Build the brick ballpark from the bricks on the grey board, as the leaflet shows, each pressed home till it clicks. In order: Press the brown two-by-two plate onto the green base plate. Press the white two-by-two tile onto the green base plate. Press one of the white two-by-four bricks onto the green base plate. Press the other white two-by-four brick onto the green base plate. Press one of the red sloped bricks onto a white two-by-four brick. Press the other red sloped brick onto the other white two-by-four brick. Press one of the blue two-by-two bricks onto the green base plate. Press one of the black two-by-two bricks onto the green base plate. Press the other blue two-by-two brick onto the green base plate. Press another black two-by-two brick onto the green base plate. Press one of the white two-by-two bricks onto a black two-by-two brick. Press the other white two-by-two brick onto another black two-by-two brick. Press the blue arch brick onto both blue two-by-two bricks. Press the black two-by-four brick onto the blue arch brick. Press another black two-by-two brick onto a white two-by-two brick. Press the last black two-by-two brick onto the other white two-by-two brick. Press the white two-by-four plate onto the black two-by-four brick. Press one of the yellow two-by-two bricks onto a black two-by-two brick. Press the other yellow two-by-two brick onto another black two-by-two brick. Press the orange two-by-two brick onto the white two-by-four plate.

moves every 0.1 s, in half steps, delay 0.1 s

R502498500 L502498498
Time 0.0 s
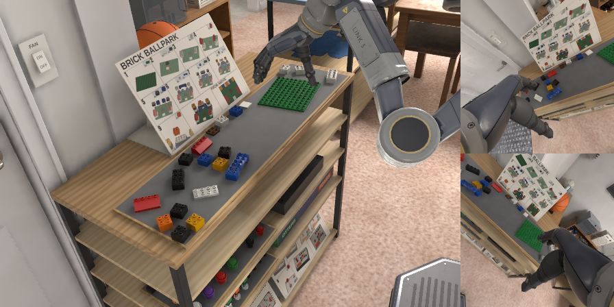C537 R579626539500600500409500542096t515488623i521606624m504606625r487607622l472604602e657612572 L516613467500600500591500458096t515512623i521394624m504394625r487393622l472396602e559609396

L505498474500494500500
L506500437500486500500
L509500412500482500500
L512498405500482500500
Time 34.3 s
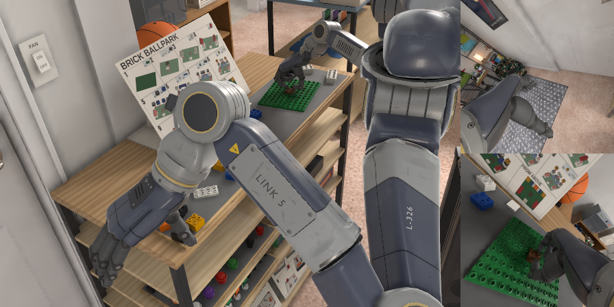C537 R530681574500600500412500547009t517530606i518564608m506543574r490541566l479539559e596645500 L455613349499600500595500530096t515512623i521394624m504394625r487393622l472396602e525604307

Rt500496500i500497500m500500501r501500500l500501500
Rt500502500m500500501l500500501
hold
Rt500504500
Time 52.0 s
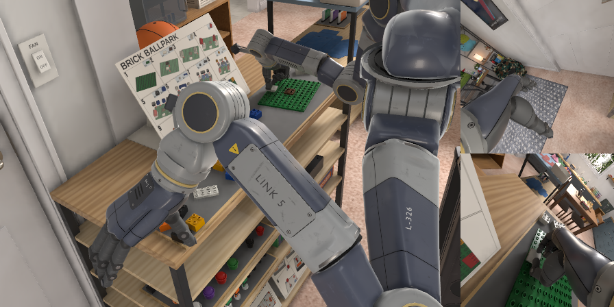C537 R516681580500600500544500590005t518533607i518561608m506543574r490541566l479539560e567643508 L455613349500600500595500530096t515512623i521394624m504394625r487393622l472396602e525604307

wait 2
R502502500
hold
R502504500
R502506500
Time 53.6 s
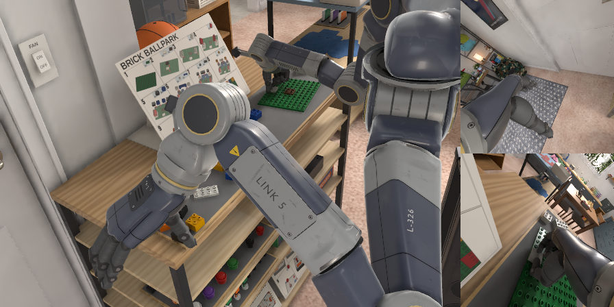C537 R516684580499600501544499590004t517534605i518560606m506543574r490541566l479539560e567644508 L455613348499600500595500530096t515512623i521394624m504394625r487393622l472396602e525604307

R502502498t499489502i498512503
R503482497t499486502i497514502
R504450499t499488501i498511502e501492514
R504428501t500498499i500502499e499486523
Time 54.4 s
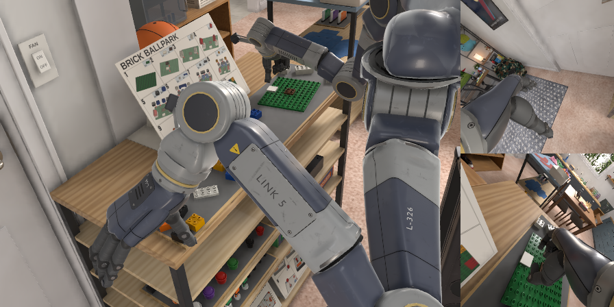C537 R516672580500600500544500590019t517523607i517571608m506543574r490541566l479539560e566642511 L455613349499600500595501531096t515512623i521394624m504394625r487393622l472396602e525604307

hold
hold
Rt501500501i500501502m500500501
R504500499t501495508i500508510m499501511
Rt501482516i501522516m498512532
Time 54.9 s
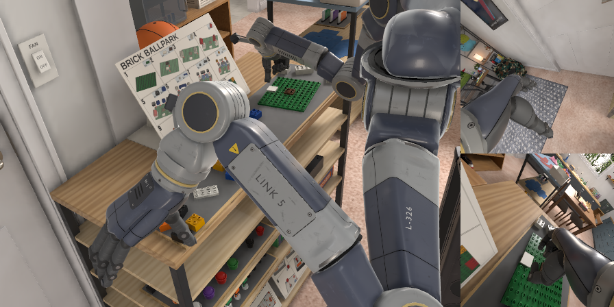C537 R516673580500600500544500590018t517524608i517571610m506543575r490541566l479539560e566642511 L455613349499600500595500530096t515512623i521394624m504394625r487393622l472396602e525604307

Rt501470515i504530513m499541546
Rt498471507i505522505m501554537
Ri506509500m502548516
Rt497492499i504505499m501527502
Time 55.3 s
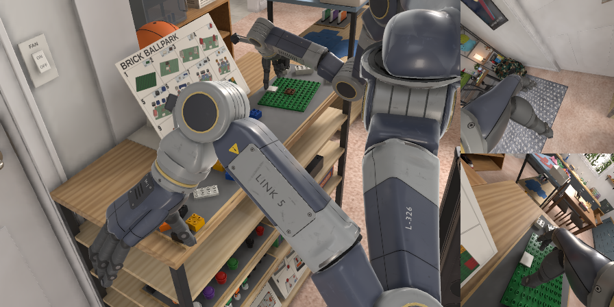C537 R516673580500600500544501590088t517493624i521602625m505589625r490541566l479539560e567642511 L455613349500600500595500530096t515512623i521394624m504394625r487393622l472396602e525604307

hold
Rm500504500
R505496505500496500500t500510501i500491501m500493500
R518484518500486500500t500516501i500488501m500488500
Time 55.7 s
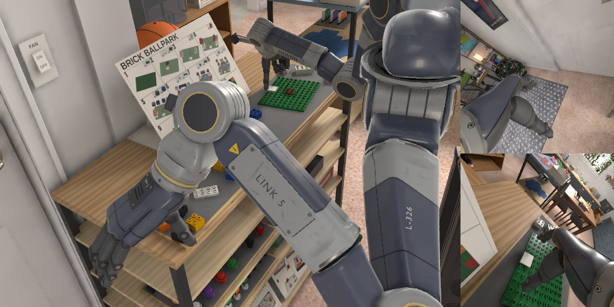C537 R516673580500600500544500590096t515489623i524606624m506606625r490541566l479539560e567642511 L455613349500600500595500530096t515512623i521394624m504394625r487393622l472396602e525604307

R534476533500476500500t500515501i500487500m500488500
R554478551500472500500t500512500i500489500m500488500
R568486565500472502500t500506500i500489500m500488500
R571492570500472502500t500506500i500495500m500495500
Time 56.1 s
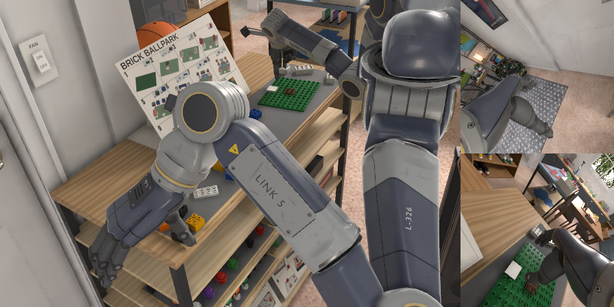C537 R525669589500600499527501596067t515507624i524588625m506590625r490541566l479539560e571642511 L455613349500600500595500530096t515512623i521394624m504394625r487393622l472396602e525604307

R571496570500472500500t500503500i500496500m500495500
R569502569500472500500t500506500m500498500l500500499e535488521
R563506564502474500500t500499500i500499500m500499500l501500500e533486521
R555510553502480500500t500499500m500499500l501500500
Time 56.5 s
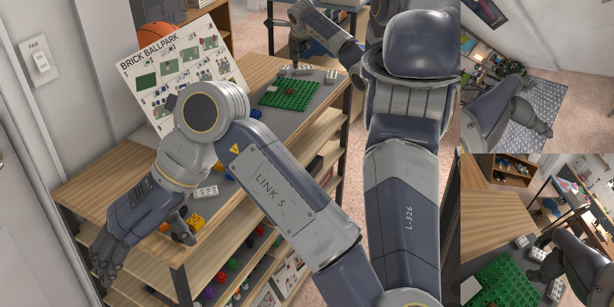C537 R540668604500600499506501600056t515512624i524583625m506584625r490541566l479539559e579641514 L455613349500600500595500530096t515512623i521394624m504394625r487393622l472396602e525604307

R542514540500486500500l500500501
R523520521500492502500
R512518508
R504510501502500500500
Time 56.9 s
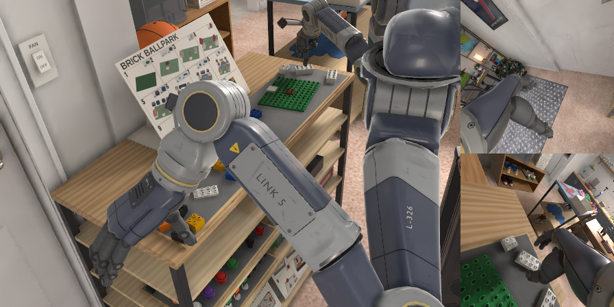C537 R547672611499600499497501600058t515510624i524583625m506583625r490541566l479539560e582638517 L455613349499600500595501530096t515512623i521394624m504394625r487393622l472396602e525604307

R502502500
Rl500500499
hold
R502502498t500505500i500495500m500495500
R503512495500502500500
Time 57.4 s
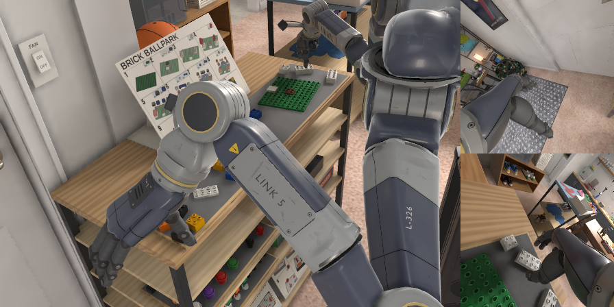C537 R547673612500600500497500600058t515510624i524583625m506583625r490541566l478539559e582639517 L455613349500600500595500530096t515512623i521394624m504394625r487393622l472396602e525604307

R503520493t500505500i500495500m500495500
R503526495t500504500i500495500m500495500
R502526498t500504500i500495500m500495500
R502518500t500504500i500495500m500495500
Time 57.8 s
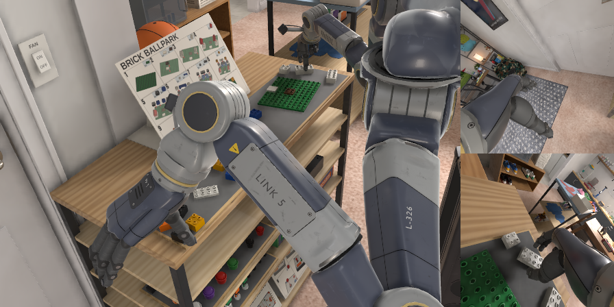C537 R547677611500600500498500600046t515516624i524577625m506577625r490541566l478539559e582640515 L455613349499600500595500530096t515512623i521394624m504394625r487393622l472396602e525604307

R502510500t500504500i500495500m500495500
R502504500t500504500i500495500m500495500
Rt500504500i500495500m500495500
Rt500505500i500495500m500495500
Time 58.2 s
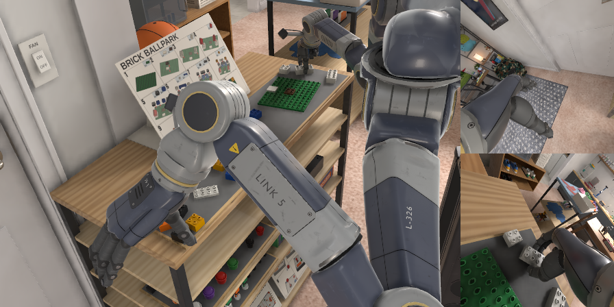C537 R547680611500600500498500600035t515521625i524570625m506570625r490541566l478539559e582640515 L455613349499600500595500530096t515512623i521394624m504394625r487393622l472396602e525604307

Rt500505500i500495500m500495500
Rt500502500i500499500m500499500
Rt501511498i499495499m500495498r500500499l501500499
Rt502520494i499491497m500491496r500500497l501500497
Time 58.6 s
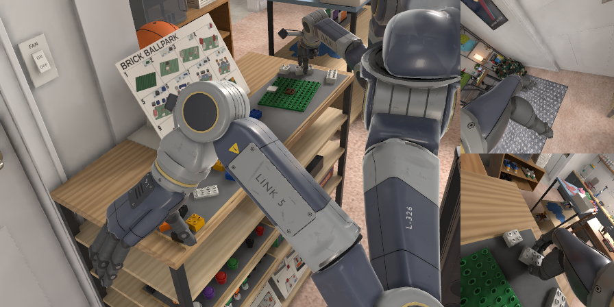C537 R547680611500600500498500600029t515523625i524567626m506567626r490541566l478539559e582640515 L455613349499600500595500530096t515512623i521394624m504394625r487393622l472396602e525604307

Rt502525492i498488496m500489495
Rr500500497l501500497
Rt502525492i498486496m499487495r500500497l501501498
R502494500l501501498
R502474500r500500497l500500498
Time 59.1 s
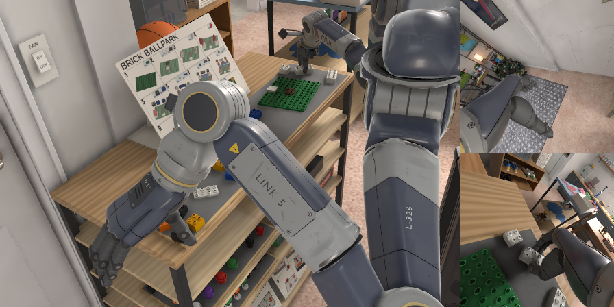C537 R547680611500600500498500600026t515525624i523566625m506566625r490540562l479539555e582640515 L455613349499600500595500530096t515512623i521394624m504394625r487393622l472396602e525604307

R499456496500502500500
R495456487500508500500i499487496r500501497l500500498
R486464472500512500500
R468474448500516500500e492512481
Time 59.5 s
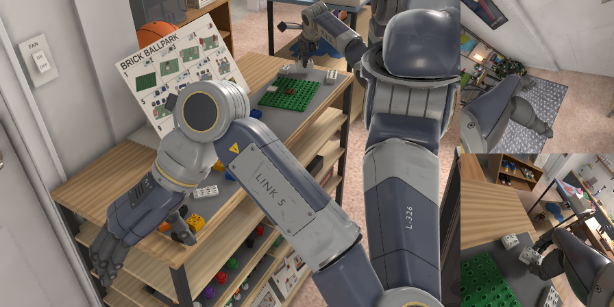C537 R547673610500600500501500600026t515525624i523566625m506566625r490540559l479540553e582640515 L455613349499600500595501530096t515512623i521394624m504394625r487393622l472396602e525604307

R455482428500520500500t501525492r499501498l500501499e488518472
R451490417500520500500e482520467
R448494413500520500500
R448498413500520500500r500501499l500501499
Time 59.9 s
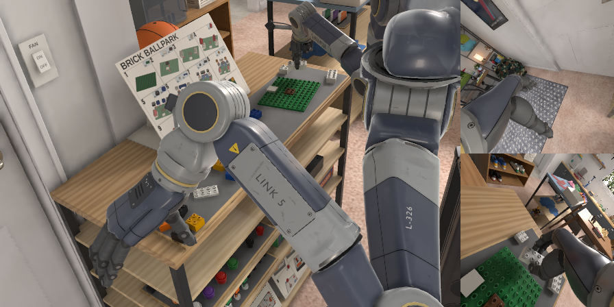C537 R538669596500600501514500599026t515525624i524566625m506566625r490542556l479541552e579643509 L455613349500600500595500531096t515512623i521394624m504394625r487393622l472396602e525604307

R448502415498520500500
R448504415498520500500
R448506415498520498500
R449510419498520498500
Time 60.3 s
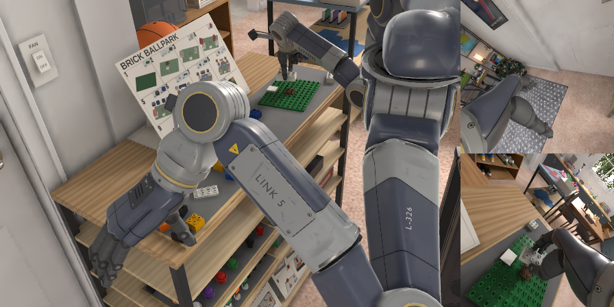C537 R526669577499600501529500596026t515525624i524566625m506566625r490543556l478542551e574647503 L455613349499600500595500530096t515512623i521394624m504394625r487393622l472396602e525604307

R455514426500518500500e481500496
R464520440500512500500
R476522458498506500500
R489524478
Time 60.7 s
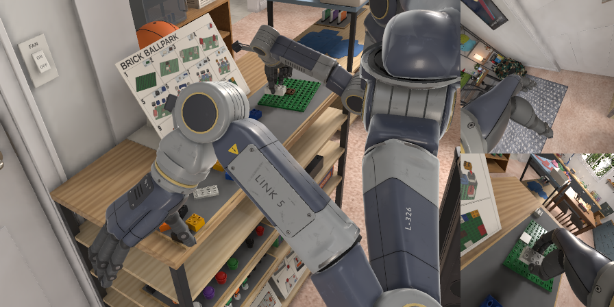C537 R516672562500600501541499591026t515525624i524566625m506566625r490543556l478542551e570647500 L455613349500600500595500530096t515512623i521394624m504394625r487393622l472396602e525604307

R496520493
hold
R502502500
hold
